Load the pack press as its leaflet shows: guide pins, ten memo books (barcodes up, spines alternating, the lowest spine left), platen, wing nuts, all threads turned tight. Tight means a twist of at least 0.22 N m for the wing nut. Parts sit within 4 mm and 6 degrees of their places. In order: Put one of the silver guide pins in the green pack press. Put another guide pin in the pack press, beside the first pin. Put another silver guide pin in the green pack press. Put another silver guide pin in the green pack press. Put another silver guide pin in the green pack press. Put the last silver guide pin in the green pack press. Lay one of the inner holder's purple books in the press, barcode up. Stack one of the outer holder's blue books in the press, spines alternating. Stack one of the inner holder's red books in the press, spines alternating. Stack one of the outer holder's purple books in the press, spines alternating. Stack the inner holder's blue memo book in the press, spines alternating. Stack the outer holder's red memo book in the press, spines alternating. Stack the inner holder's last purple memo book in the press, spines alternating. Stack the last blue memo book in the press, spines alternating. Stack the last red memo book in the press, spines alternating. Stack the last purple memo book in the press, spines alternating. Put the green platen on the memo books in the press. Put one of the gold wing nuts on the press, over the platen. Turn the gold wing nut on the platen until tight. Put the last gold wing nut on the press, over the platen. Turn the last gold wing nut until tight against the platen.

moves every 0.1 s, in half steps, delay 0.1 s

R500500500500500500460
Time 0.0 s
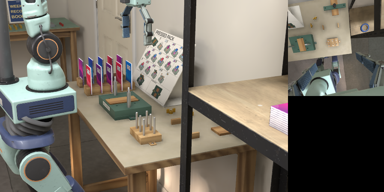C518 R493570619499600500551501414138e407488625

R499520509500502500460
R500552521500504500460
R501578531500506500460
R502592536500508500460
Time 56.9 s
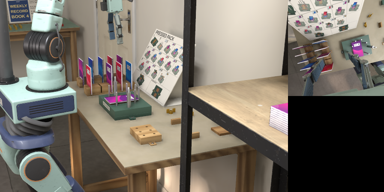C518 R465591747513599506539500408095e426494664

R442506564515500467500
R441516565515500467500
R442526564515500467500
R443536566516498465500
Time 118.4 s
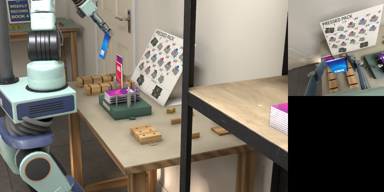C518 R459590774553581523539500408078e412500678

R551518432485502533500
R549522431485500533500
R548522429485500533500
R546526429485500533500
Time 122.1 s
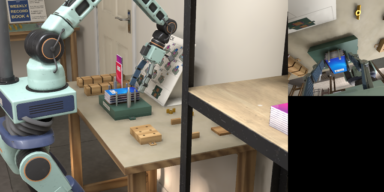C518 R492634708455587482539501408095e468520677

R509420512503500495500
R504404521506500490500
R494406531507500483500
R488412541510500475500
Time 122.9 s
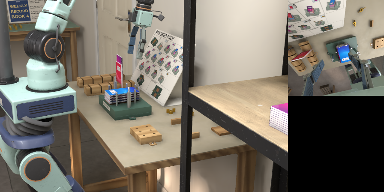C518 R488600723486599495539501408095e443499666

R472462548515500467500
R473470551515500467500
R473478551515500467500
R474486549515500467500
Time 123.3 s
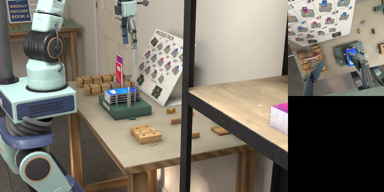C518 R482593734512599506539501408095e431493660

R471494550515500467500
R471502550515500467500
R471510550513500466500
R471518550515500467500
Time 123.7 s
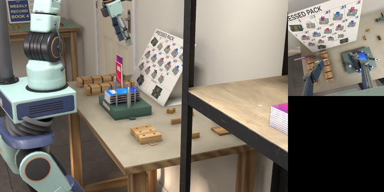C518 R476594745537592515538500408095e423492660

R471528550514500469500
R470536547514500469500
R472542548515500467500
R473548547513500466500
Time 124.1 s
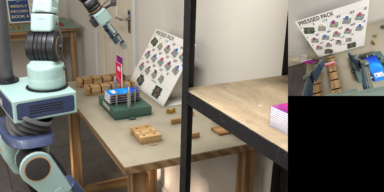C518 R470601756558578524538500408095e416495669

R473552547513500466500
R475556548513500466500
R480556542513500470500
R490556529509500480500
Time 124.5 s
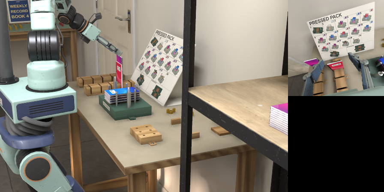C518 R464612766575559531538500408095e404506687

R499544513506500490500
R502520504503500495500
hold
hold
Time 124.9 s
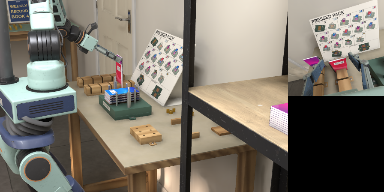C518 R464618769578553532538500408095e401511693

hold
hold
R509518505
R517534510
R517534510
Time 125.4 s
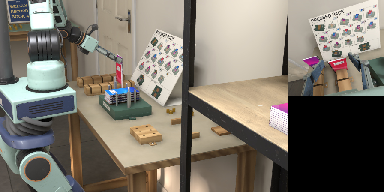C518 R465621769578554532538500408095e401512694

R509522505
R503510502
hold
hold
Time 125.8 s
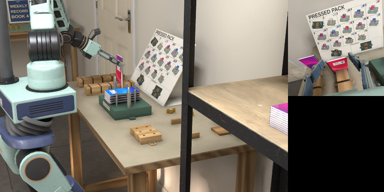C518 R467625770578553532538500408095e401516697

hold
R498500499500500500477
hold
R500500500
hold
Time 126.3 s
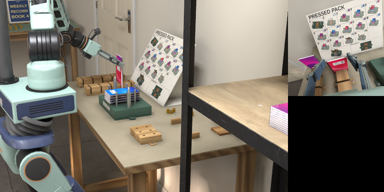C518 R467625770578553532538500408079e401516697

hold
hold
R500486500
R500456500
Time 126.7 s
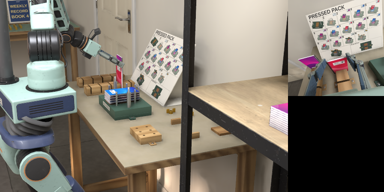C518 R467624770578554532538500408078e401516697

R500428500
R502412501
R502402501
R503398499499500502500
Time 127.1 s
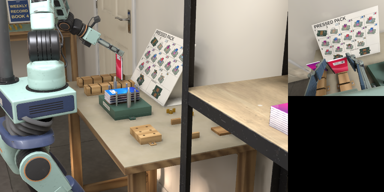C518 R467606770578554532538500408078e404506686

R509406489497500510500
R520428473492500521500
R532454461488500528500
R534480457486500531500
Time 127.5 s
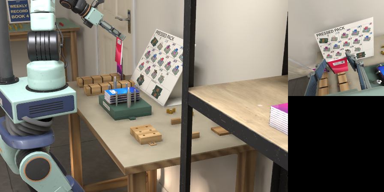C518 R470590766571564530538500408078e410498675

R531498458486500531500
R529508457486500531500
R532512454485500533500
R533516455485500533500
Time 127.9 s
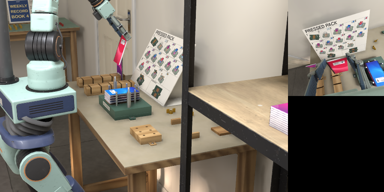C518 R477590756553582522539500408078e418494665

R531520455486500531500
R527522453486500531500
R525524452485500533500
R524528451485500533500
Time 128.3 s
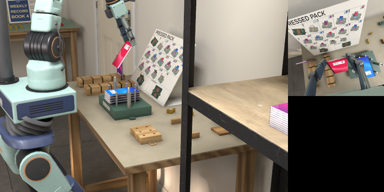C518 R483595745531594513539500408078e426494664

R524530451485500533500
R519530451485500533500
R517534450485500533500
R517536447485500533500
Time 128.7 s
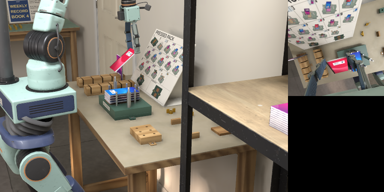C518 R488602733502600501539500408078e439498667

R515538446485500533500
R512538447486500531500
R509540445485500533500
R506540446485500533500
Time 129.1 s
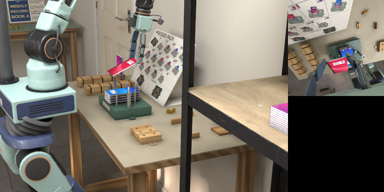C518 R490609723480598492539501408078e449503670

R504548445486500531500
R501560443486500531500
R498566455488500525500
R499566474492500514500
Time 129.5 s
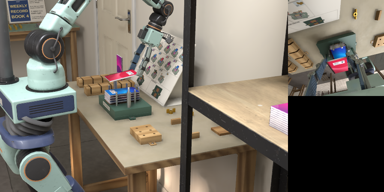C518 R491623710455587482539501408078e465516674

R499548490498500503500
R499522497500500500500
hold
hold
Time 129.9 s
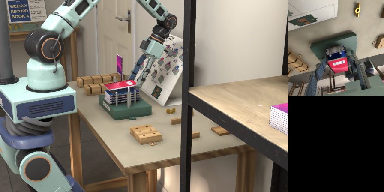C518 R491629709453586481539501408078e468520676

hold
R501510503501500498500
R501520503
R501522503501500498500
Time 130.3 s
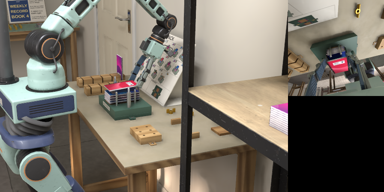C518 R491631709454587481539501408078e468520676

R501516503
R501510503
R500504500
hold
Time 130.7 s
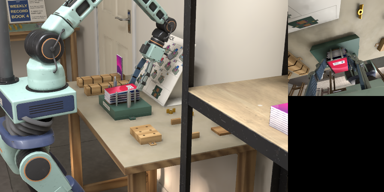C518 R491634710454587482539501408078e469521677

hold
R500500500500500500517
hold
hold
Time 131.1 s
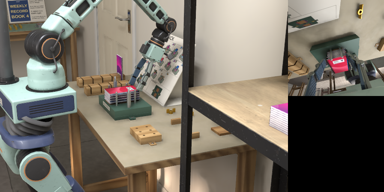C518 R491634710454587482539501408086e469521677

hold
R502494501
R507466504
R510436510501500498500
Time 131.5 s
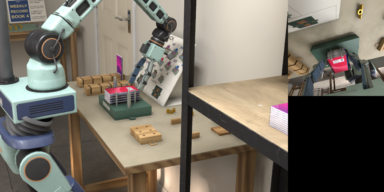C518 R491632710454587482539501408095e469521677

R506416526503500490500
R498414543507500483500
R489430563510500475500
R481452572513500470500
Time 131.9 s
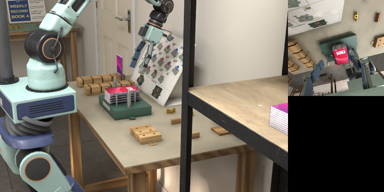C518 R492615717463592485539501408095e462513674

R477468577514500469500
R474474577515500467500
R474480577515500467500
R474482577515500467500
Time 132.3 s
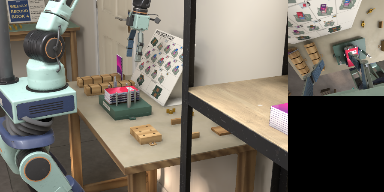C518 R486608734487599495539500408095e448505674

R474484577515500467500
R472488576515500467500
R474492577515500467500
R474496577515500467500
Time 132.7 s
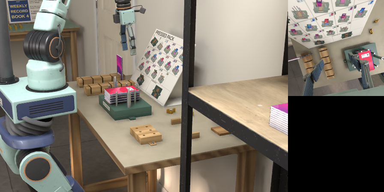C518 R480605753515599506539500408095e434501676

R472500576515500467500
R471502578516500465500
R472506576515500467500
R472510576515500467500
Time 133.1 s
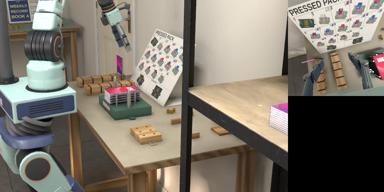C518 R475605768537592515538500408095e426503681

R474514577515500467500
R473518579516498465500
R474520577514500464500
R475520576514500464500
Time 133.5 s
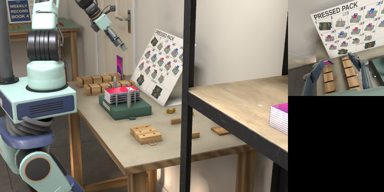C518 R469608785558578524538500408095e412510692

R477520577514500464500
R479522573515500467500
R486532556512500475500
R493542535507498483500
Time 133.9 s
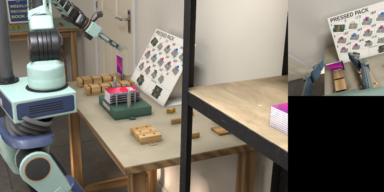C518 R463614803576557531538500407095e393530707

R501528514503500490500
R502510504
hold
hold
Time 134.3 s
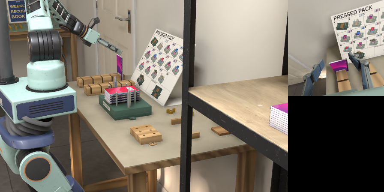C518 R463618805578553532538500407095e391536709

hold
R507520500499500502500
R512540500
R513538501
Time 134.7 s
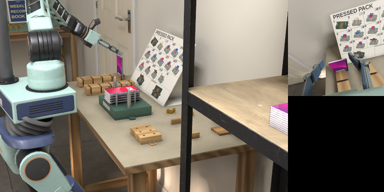C518 R465622804578554532538500407095e391538710

R508524502
hold
hold
R500500500
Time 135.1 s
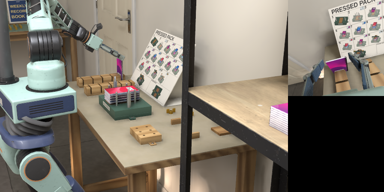C518 R466625805578554532538500407095e391540711

hold
R500500500499500502477
hold
R500500500500500500500
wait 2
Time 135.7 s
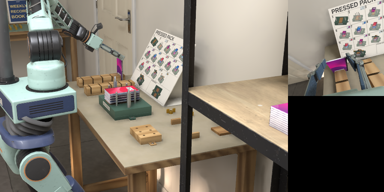C518 R466625805578555532538500407078e392540711

hold
R500496500
R500472500
R500440500
R500416500
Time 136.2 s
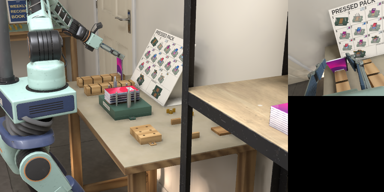C518 R466623805578554532538500407078e392538711

R502404501
R503398499
R505398491498500503500
R515414470495500513500
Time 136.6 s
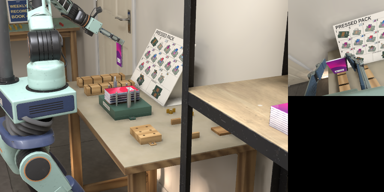C518 R466603805577555532538500407078e395527705

R526434448490500522500
R532468433487502530500
R534494425485502533500
R534510425485500533500
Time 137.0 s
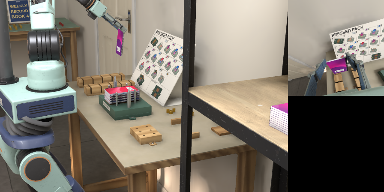C518 R470588794568568528538500407078e405512694

R532514424485500533500
R533518422484502535500
R532520424486502536500
R532522421486500536500
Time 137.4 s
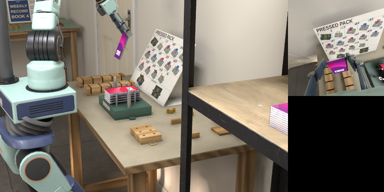C518 R477591778549585520538499408078e419504684

R529524422485500533500
R527528421485502533500
R525530420484502535500
R524532419484500535500
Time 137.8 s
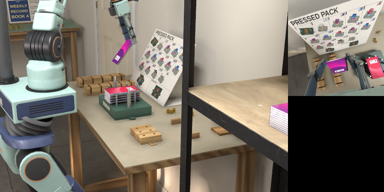C518 R483596760525596510538500408078e430501678

R522534418484500535500
R519536419485500533500
R518536418485500533500
R515538414484500535500
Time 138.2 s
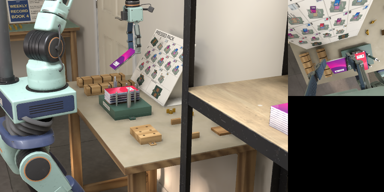C518 R488603743499600500539500408078e441503676

R513542413484500535500
R510542415485500533500
R506542413485500533500
R504550417485500530500
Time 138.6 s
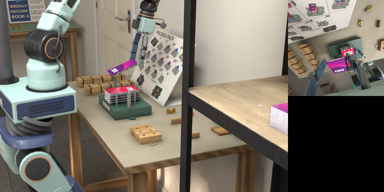C518 R491612724473596490539501408078e453508675

R502560425486500529500
R499562453492500518500
R499560478496500507500
R500538493
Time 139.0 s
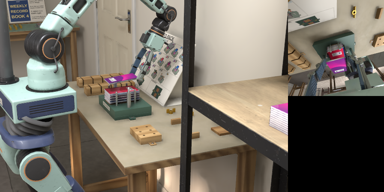C518 R491626709454587482539501408078e466519676

R501510498500500500500
hold
hold
R502514501
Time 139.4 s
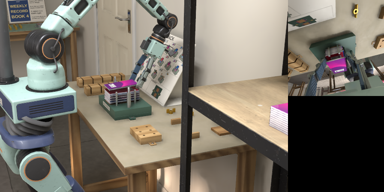C518 R491629708453587481539501408078e467519677

R503526499501500498500
R503520499
R501506498
hold
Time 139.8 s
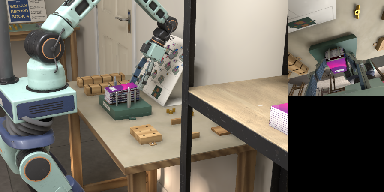C518 R492632708454587482539501408078e468521677

hold
R502500501500500500517
hold
R500500500
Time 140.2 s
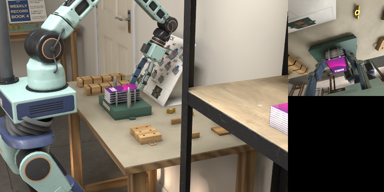C518 R492633708454587482539501408085e468521677

hold
R500494500
R506468501
R515438502
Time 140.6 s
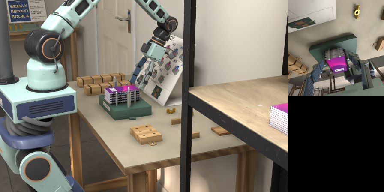C518 R492631708454587482539501408095e468520677

R532424493499508497500
R549428480497516494500
R568450463496524491500
R575476451496530491500
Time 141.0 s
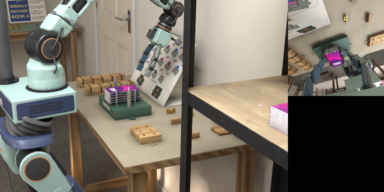C518 R502615704457589485528498404095e466515672

R579492444494532490500
R577500443494532490500
R577502443495532488500
R578502441495534488500
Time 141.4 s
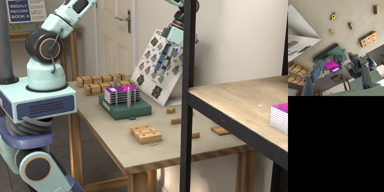C518 R517614693460591491507494400095e470517668

R577500443495534488500
R576502445495532488500
R576502445495532488500
R575502446495532488500
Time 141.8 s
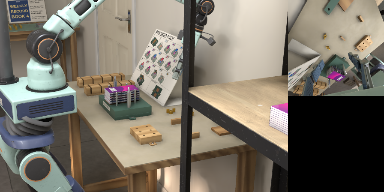C518 R534614680466594498481491402095e477520662

R576502445494532487500
R575502446494532487500
R573502445495532488500
R576502445496532486500
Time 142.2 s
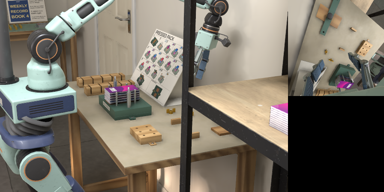C518 R551615669474597501456489411095e483526658

R576502445496532486500
R574502448495532488500
R571508449495532488500
R565514452496532486500
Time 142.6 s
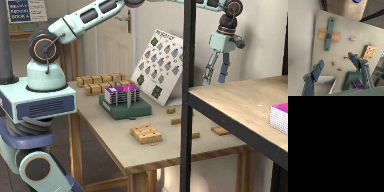C518 R567615656483598503435491425095e491535651

R556524459495534485500
R548538465494534487500
R536554474495532488500
R523564484495530488500
